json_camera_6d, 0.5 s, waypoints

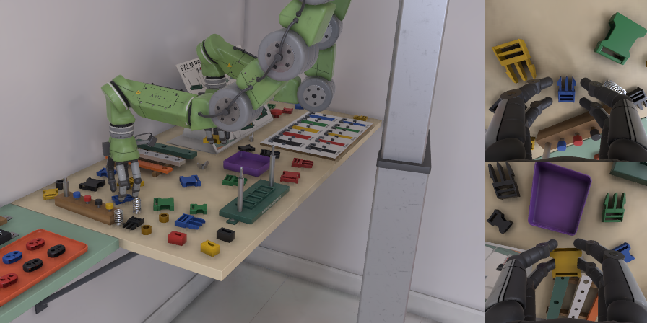R -68 -71 1704, 5 94 34, -21 35 -91, 24, tips 18 -20 146, 18 20 147, -18 22 147, -18 -22 147. L -302 73 1484, -4 93 37, 48 34 -81, 42, tips 19 29 146, 18 -28 146, -18 -30 146, -18 31 147. Base. Camera 657, 4 -93 -37
{"right": {"position": [-0.068, -0.071, 1.704], "rotation": [0.975, 0.024, -0.219, -0.214, 0.346, -0.913], "gripper": 0.024, "thumb": [0.018, -0.020, 0.146], "index": [0.018, 0.020, 0.147], "middle": [-0.018, 0.022, 0.147], "ring": [-0.018, -0.022, 0.147]}, "left": {"position": [-0.302, 0.073, 1.484], "rotation": [0.874, -0.148, 0.462, 0.484, 0.341, -0.806], "gripper": 0.042, "thumb": [0.019, 0.029, 0.146], "index": [0.018, -0.028, 0.146], "middle": [-0.018, -0.030, 0.146], "ring": [-0.018, 0.031, 0.147]}, "base": [0.000, 0.000, 0.000]}

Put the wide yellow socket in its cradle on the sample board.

{"right": {"position": [-0.059, -0.070, 1.766], "rotation": [0.923, -0.246, 0.295, 0.369, 0.351, -0.861], "gripper": 0.023, "thumb": [0.018, -0.020, 0.146], "index": [0.018, 0.020, 0.147], "middle": [-0.018, 0.013, 0.144], "ring": [-0.018, -0.012, 0.144]}, "left": {"position": [-0.232, 0.005, 1.512], "rotation": [0.502, -0.171, 0.848, 0.858, 0.218, -0.464], "gripper": 0.028, "thumb": [0.019, 0.026, 0.147], "index": [0.018, -0.023, 0.147], "middle": [-0.018, -0.025, 0.146], "ring": [-0.018, 0.026, 0.147]}, "base": [0.000, 0.000, 0.000]}
